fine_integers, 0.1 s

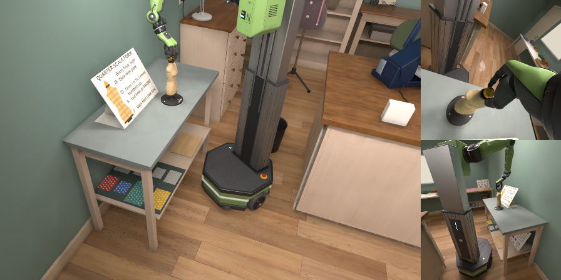R 375 -293 1058, 2 1 -100, -31 95 1, 17, tips 11 25 124, 19 68 126, 7 45 69, -11 42 61. Base. Camera 1221 1092 1811, -50 -59 -64, -79 61 6
37500,-29340,105810,-4860,30818,157,1657,1145,2471,12441,1894,6783,12608,673,4474,6912,-1073,4234,6105,0,0,0

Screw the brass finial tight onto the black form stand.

37494,-29310,105808,-4863,30822,157,657,-255,3271,12441,3194,6083,12608,672,4469,6827,-1073,4231,6034,4,0,-1
